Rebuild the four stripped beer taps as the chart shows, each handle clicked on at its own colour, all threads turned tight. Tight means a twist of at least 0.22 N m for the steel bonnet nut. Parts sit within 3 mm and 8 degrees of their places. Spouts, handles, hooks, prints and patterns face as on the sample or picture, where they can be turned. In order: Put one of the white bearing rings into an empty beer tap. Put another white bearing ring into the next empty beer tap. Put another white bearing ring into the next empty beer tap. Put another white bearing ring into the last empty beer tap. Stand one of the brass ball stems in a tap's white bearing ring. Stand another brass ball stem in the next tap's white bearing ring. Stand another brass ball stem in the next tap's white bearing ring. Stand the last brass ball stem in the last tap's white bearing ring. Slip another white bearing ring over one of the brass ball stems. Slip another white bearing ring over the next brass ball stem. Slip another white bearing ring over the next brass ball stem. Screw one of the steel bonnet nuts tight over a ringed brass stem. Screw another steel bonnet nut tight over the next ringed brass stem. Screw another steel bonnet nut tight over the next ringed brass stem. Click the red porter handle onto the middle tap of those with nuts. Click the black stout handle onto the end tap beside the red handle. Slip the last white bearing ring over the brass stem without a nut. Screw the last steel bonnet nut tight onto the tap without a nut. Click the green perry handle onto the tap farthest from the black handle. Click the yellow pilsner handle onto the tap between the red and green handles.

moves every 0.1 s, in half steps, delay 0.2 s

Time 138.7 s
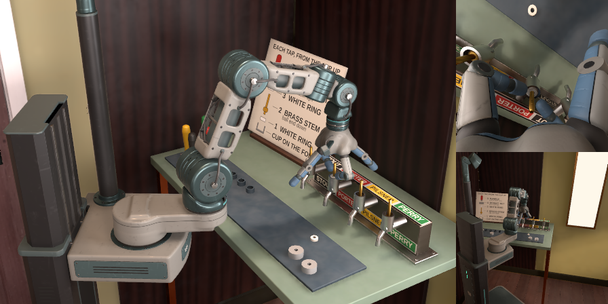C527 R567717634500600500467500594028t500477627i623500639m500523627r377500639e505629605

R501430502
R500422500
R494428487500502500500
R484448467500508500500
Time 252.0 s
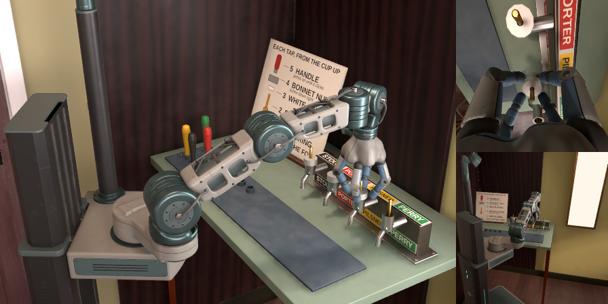C527 R581712610501600500597499478044t500468658i532500657m500531658r468500657e520657577

R500500500500392500500
R500502500500392500500
R500502500498394501500
R500500500498394501500
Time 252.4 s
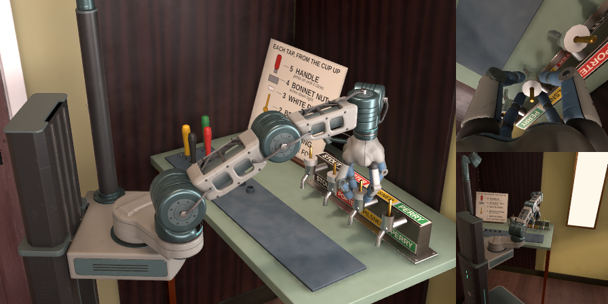C527 R581712610500600501588499547044t500468658i532500657m500531658r468500657e523656577

R500500500500392500500e514500504
R500500500500392500500e504500502
R500500500500392500500e497500500
R500500500500392500500
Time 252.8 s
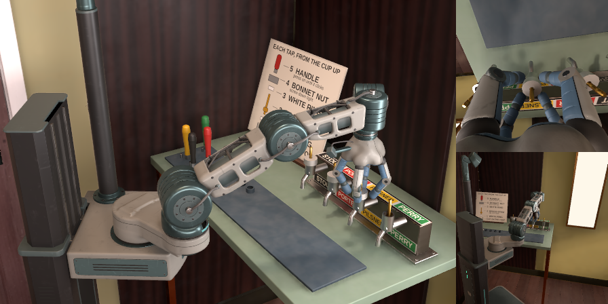C527 R581713610500600500516500599044t500468658i532500657m500531658r468500657e527656578

R500500500500392500500e500502500
R500502500499392498500
R499500498499392498500e497500500
R500500500500392500500
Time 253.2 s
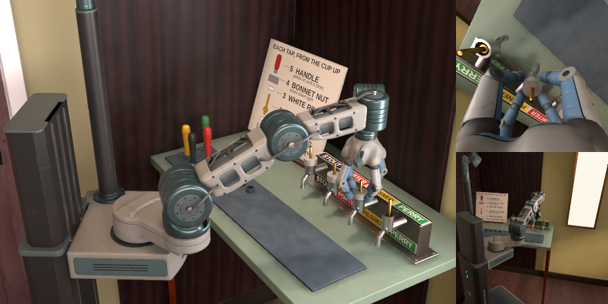C527 R581713610500600500440499580044t500468658i532500657m500531658r468500657e528657579

R500500500500392500500e500500500
R501500502500392500500e493504498
R499500498500392500500e492500496
R499500498502392499500
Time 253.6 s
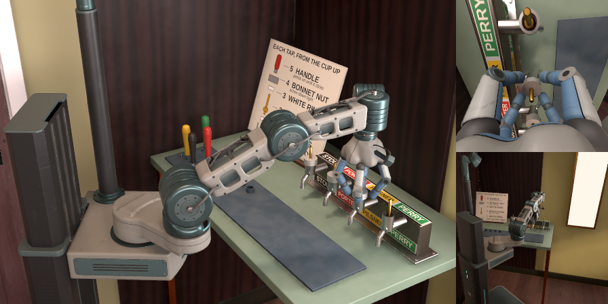C527 R581713610500600500401500511044t500468658i532500657m500531658r468500657e527657579

R501500502502398499500e506502501
R501500502500436500500
hold
hold
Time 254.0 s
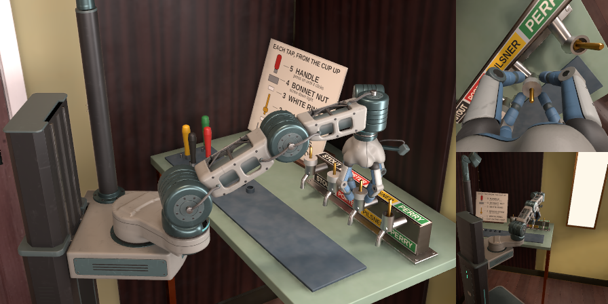C527 R581713610500600500420500440044t500468658i532500657m500531658r468500657e528657579

hold
Rt500505500i495500500m500495500r505500500
hold
Rt500505500m500495500
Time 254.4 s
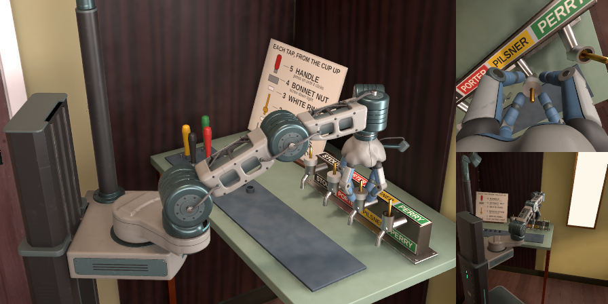C527 R581713610500600500423500437044t500469658i532500657m500531658r468500657e528657579

Rt500505500i495500500m500495500r505500500
Rt500502499i499500499m500498499r501500499
Rt500505497i493500497m500492496r507500497
Rt500509495i487500494m500485493r513500494
Rt500511495i483500493m500482492r516500493
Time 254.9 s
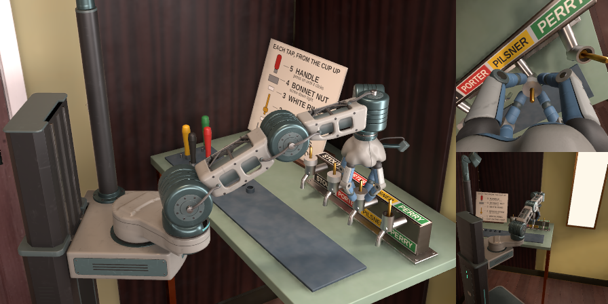C527 R581713610500600500422500437035t500473658i528500658m500527658r473500657e528657579

Rm500483493
hold
R500498500500524500500i485500494
R500498500500568500500
R500498500500598500500
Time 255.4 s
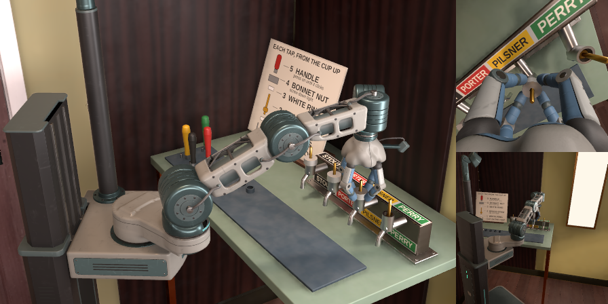C527 R581713610500600500421500439033t500474657i526500657m500526657r474500657e528657579

R500498500500606500500
R500498500500608500500
R500498500499608498500
R500498500499608498500
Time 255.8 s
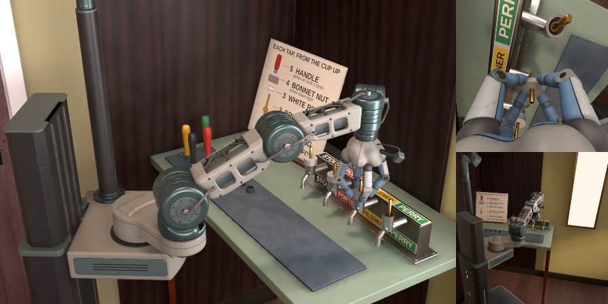C527 R581713610499600500401499516033t500474657i526500657m500526657r474500657e524656578

R500498500500608500500e473500501
R500498500502608499500
R500498500499608498500
R500498500500608500500
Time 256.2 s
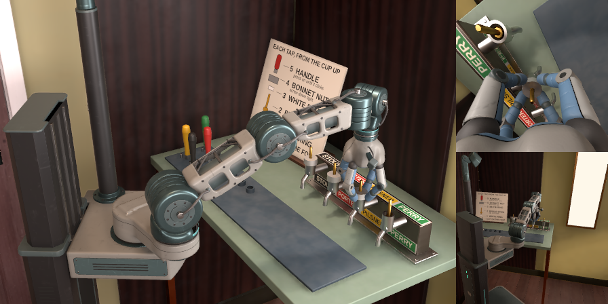C527 R581713610499600500436499577033t500474657i526500657m500526657r474500657e520656578

R500498500500608500500
R500498500500606500500
R500498500500606500500e495506507
R500498500499608498500e503516500
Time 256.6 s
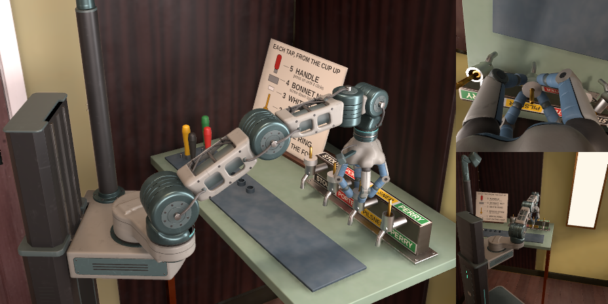C527 R581713610500600501512499599033t500474657i526500657m500526657r474500656e516655579

R500496500500608500500
R500498500500608500500e501498502
R500498500500608500500e502508499
R500498500500608500500
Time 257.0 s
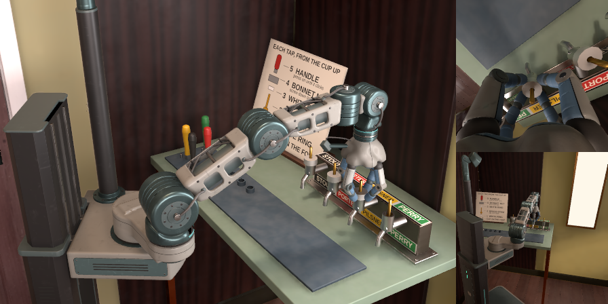C527 R581713610500600500580500560033t500474657i526500657m500526657r474500657e515656580

R500498500500608500500
R500498500500608500500
R500498500500608500500
R500498500500608500500
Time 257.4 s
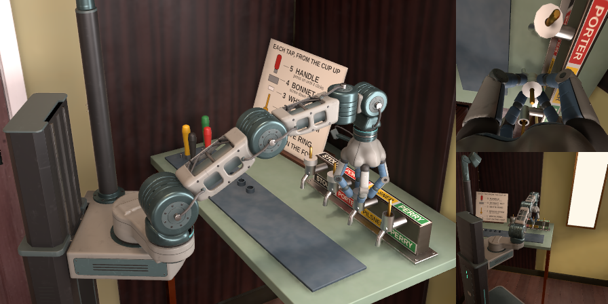C527 R581714610500600500598500482032t500474657i526500657m500526657r474500657e515656581

R500498500500608500500
R500498500500608500500e498498488
R500498500500608500500e499440473
R500498500500612500500
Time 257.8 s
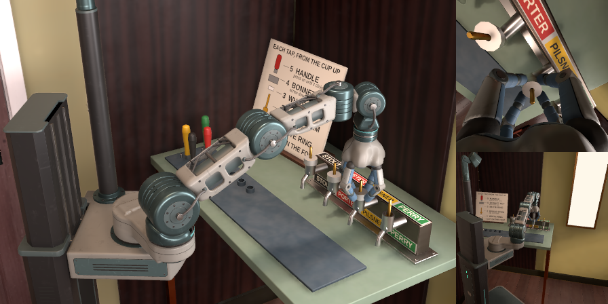C527 R581714610500600500547500412032t500474657i525500657m500526657r474500657e515658583

R500498500503614500500
R500496500502610499500
R500498500500608500500
R500498500500588500500
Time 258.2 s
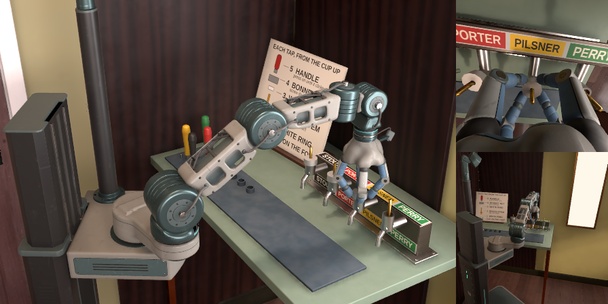C527 R581714610500600500476500403032t500474657i526500657m500526657r474500657e515650581

R500498500500554500500
R500498500500530500500e500506500
R500498500500522500500
R500496500500522500500
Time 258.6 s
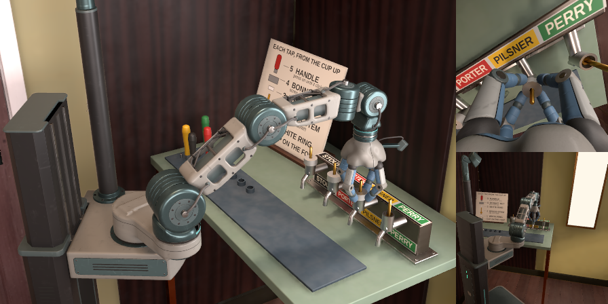C527 R581714610500600500429500430032t500474657i526500657m500526657r474500657e514648581

R500498500500522500500
R502498499502520499500
R504496499500520500500
R502496499500522500500
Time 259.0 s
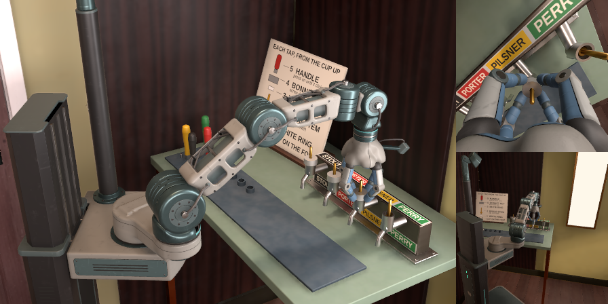C527 R581714610500600500418500443032t500474657i526500657m500526657r474500657e515649581

R500498500502524499500
R500498500502544499500t500509497i485500493m500483492
R500498500503578500500
R500498500503574500500
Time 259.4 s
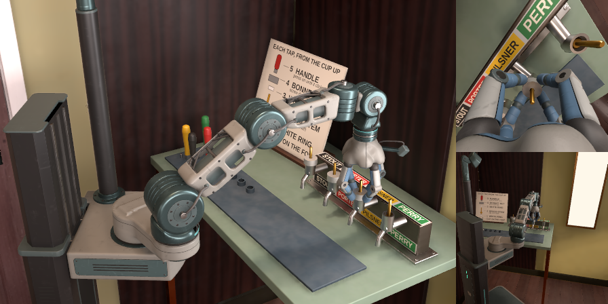C527 R581714610500600499409500459033t500475657i526500657m500526657r474500657e514650582

R500498500500536500500
R500498500497508500500
hold
hold
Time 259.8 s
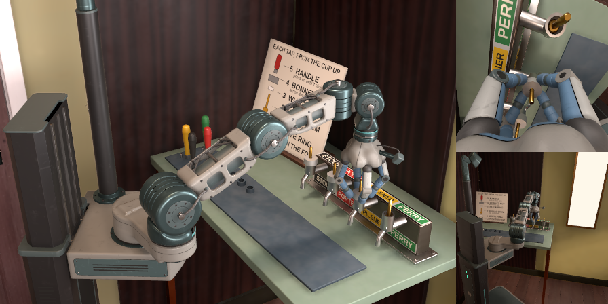C527 R581714610500600500400500497033t500474657i526500657m500526657r474500657e515658586

Rm500484492r514500494
Rt500504499i493500497m500492497r507500498
Rt500499500i501500500m500501500r499500500
Rt500498500i502500500m500502500r498500500
R500498500t500496500i504500500m500504500r496500500
Rt500496500
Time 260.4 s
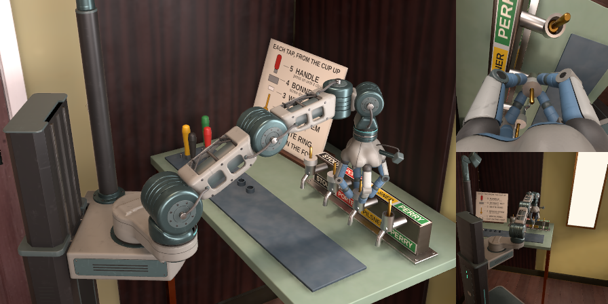C527 R581714610500600500400500497036t500473657i527500657m500528658r472500657e515657586

Ri503500500r497500500
Rm500502500r499500500
Rt500499500r499500500
R500500500500472500500i501500500
R500500500500428500500i501500500m500501500r499500500e501504502
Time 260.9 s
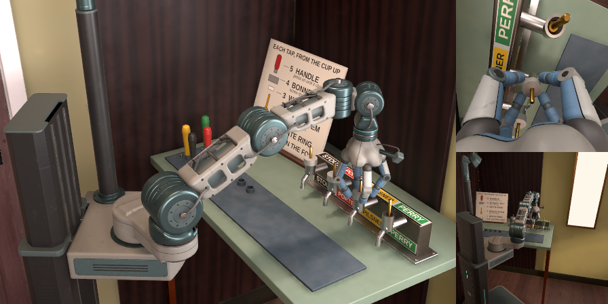C527 R581713610500600500400500497043t500469657i531500657m500530658r469500657e516657586

R500500500500400500500
R500500503500392500500
R499500498500392500500
R500498497500394500500
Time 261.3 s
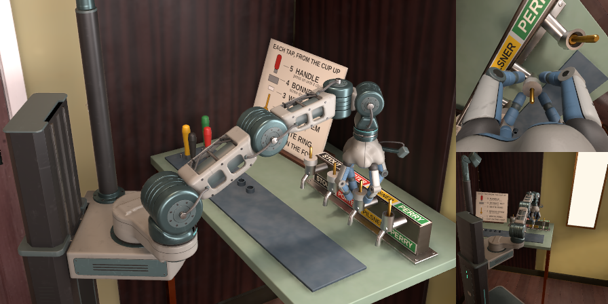C527 R581714610500600500411500454044t500468657i532500657m500532658r468500657e515657586

R500498500502402499500
R500500500502414499500
R500500497500422500500
R503498500500416500500
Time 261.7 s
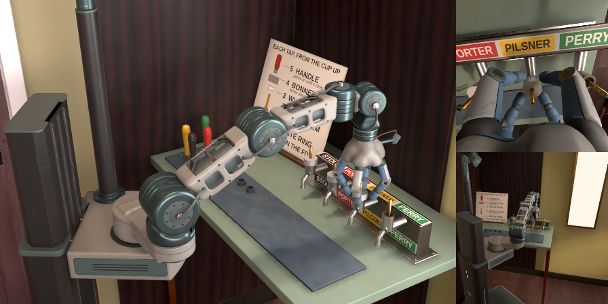C527 R581714610500600500479500402045t500468657i532500657m500532658r468500657e514657581

R501500502500404500500
R499500498500396500500e516500482
R499500498500394500500
R500502500501392502500
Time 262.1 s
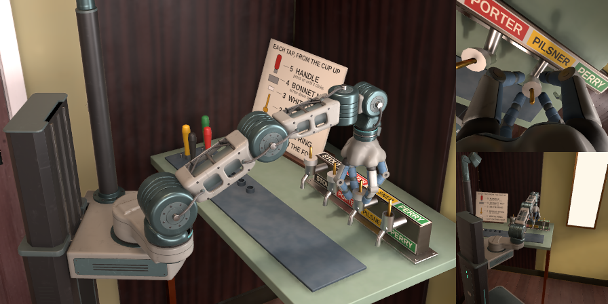C527 R581713610500600500536500407045t500468657i532500657m500532658r468500657e516658580

R500500503501392502500
R500500500500394500500
R500500500500394500500
R500500500498392501500
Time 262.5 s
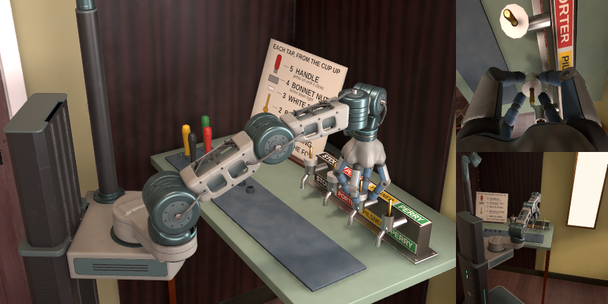C527 R581713610501600500596500472045t500468657i532500657m500532658r468500657e520658577

R500500500498392501500e529496505
R500502500501394502500
R500502500501394502500
R499500498498392501500e512498506
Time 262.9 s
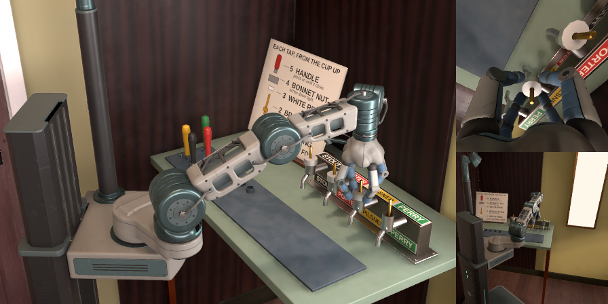C527 R581713610501600500586499550045t500468657i532500657m500532658r468500657e525657578

R500500500498392501500
R500500500500392500500e504498502
R500500500500392500500e493498498
R497498500500392500500
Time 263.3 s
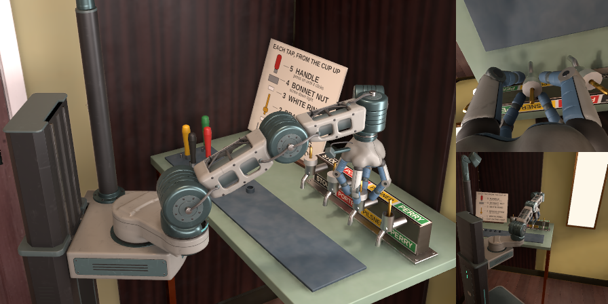C527 R581714610500600500532500595045t500468657i532500657m500532658r468500657e528657579

R498498501500392500500e494500499
R501502502500392500500
R499498498500392497500e499502498
R503500500500392497500e499502498
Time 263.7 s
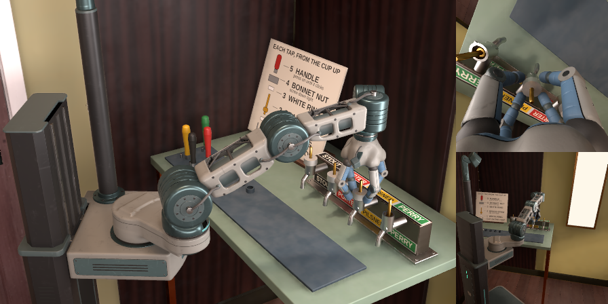C527 R581714610499600500453500588045t500468657i532500657m500532658r468500657e527657578

R500500500500392500500e500500500
R499500498500392500500e499502498
R500500500500392500500e500500500
R500498500500392500500e501500502
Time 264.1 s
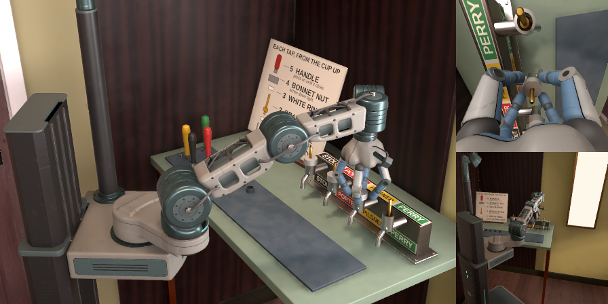C527 R581713610500600500404500527045t500468657i532500657m500532658r468500657e527657578

R500500500500392500500e497502500
R500500500500424500500
R500498500502468499500
hold
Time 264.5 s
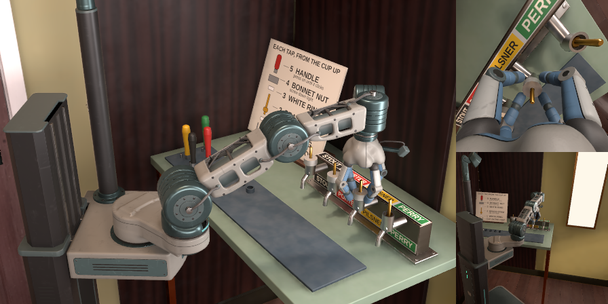C527 R581714610499600500414500448045t500468657i532500657m500532658r468500657e527657578

hold
Rt500502500i498500500m500497500r502500500
Rt500505500i495500500m500495500r504500500
Rm500495500r504500500
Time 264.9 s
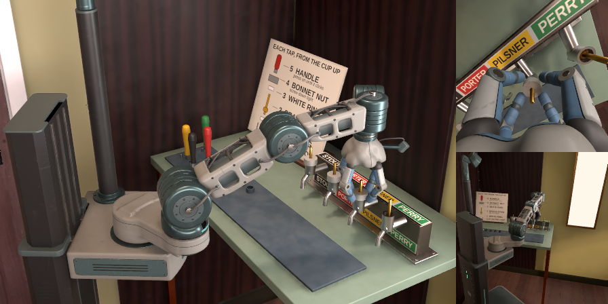C527 R581713610500600501423500437044t500469657i532500657m500532658r468500657e527657578

Rt500505500i495500500m500495500r504500500
Rt500502500i495500500m500499500r504500500
Rt500500499i501500500r505500500
Rt500504498i495500498m500493497r505500498
Rt500509496i488500494m500486494r510500495
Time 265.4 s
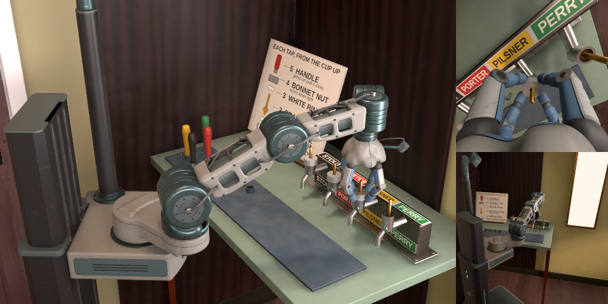C527 R581713610500600501422500437037t500473657i528500658m500528658r473500658e527657578

Rt500510496i485500493m500484493r512500494
Rt500508497i487500495m500487495r510500495
Rr510500496
R500500500500532500500i488500496
R500500500500576500500
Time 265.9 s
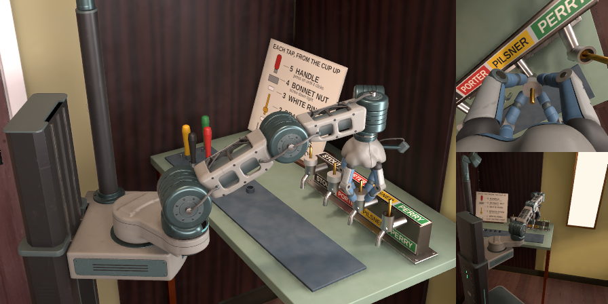C527 R581714610500600501422500437034t500474657i527500657m500527657r474500657e527657578

R499500498500602500500t500508497i487500494m500486494r512500495
R500500500500608500500t500509497i485500494m500484494r513500495
R500500500500608500500t500510496i484500492m500483492r515500493
R500500500500608500500m500482492
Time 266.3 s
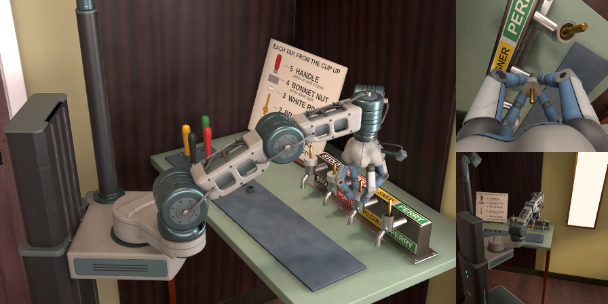C527 R581714610500600501401500489034t500474657i526500657m500527657r474500657e525657578

R500500500500608500500i484500493
R500500500500608500500
R500498500500608500500
R500498500500606500500
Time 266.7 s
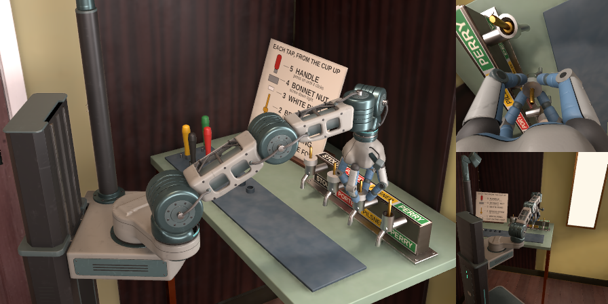C527 R581714610500600500431500573033t500475657i526500657m500527657r474500657e520657577

R500500500500606500500
R500500500500608500500
R500500500500608500500
R501500502500608500500
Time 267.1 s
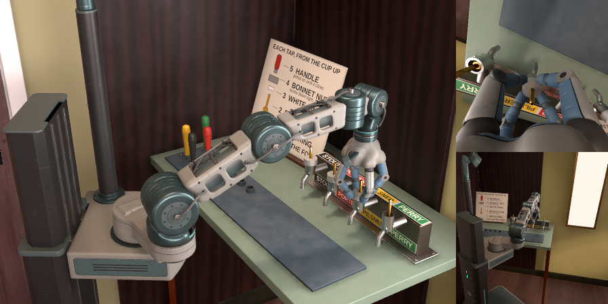C527 R581714610500600500506500600033t500475657i526500657m500527657r474500656e517657578

R501498502500608500500
R501498502500608500500
R500500500500608500500
R500500500500608500500
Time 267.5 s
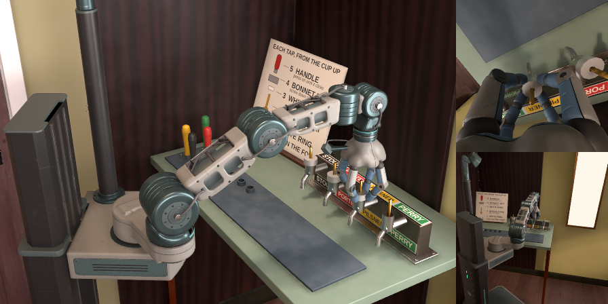C527 R581714610500600500570500572033t500474657i526500657m500526657r474500656e515655580

R501500502500608500500
R500500500500606500500
R500500500500606500500
R500500500500608500500
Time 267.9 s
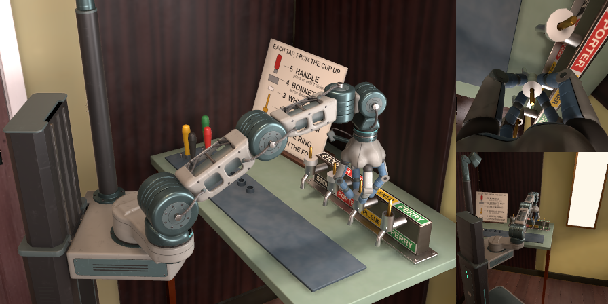C527 R581714610500600500600500498033t500474657i526500657m500526657r474500656e515658583

R500500500500608500500e497496493
R500500500500608500500
R500498500500610500500e498502481
R502500499500608500500e495442468
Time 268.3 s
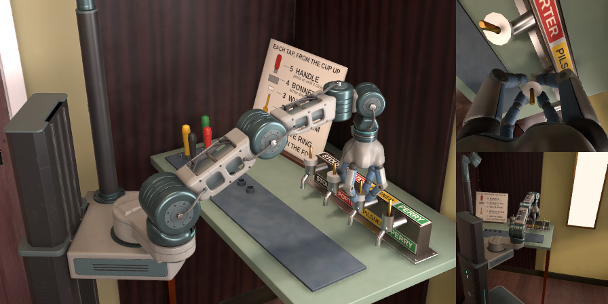C527 R581714610500600500560500420033t500474657i526500657m500526657r474500656e515658585

R499500498500612500500e498428478
R500500500503614500500
R500498500500610500500
R500498500500608500500t500509497i487500494m501485494r513500495
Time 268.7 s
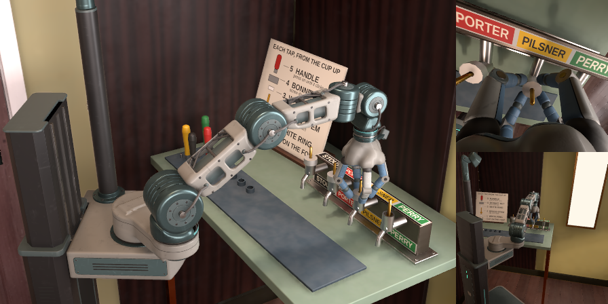C527 R581714610500600500493500400033t500474657i526500657m500526657r474500656e515650581

R500500500500584500500t500510496i485500493m501484493r515500494e499502498
R500500500500550500500
R500500500500532500500r516500493
R500500500500488500500
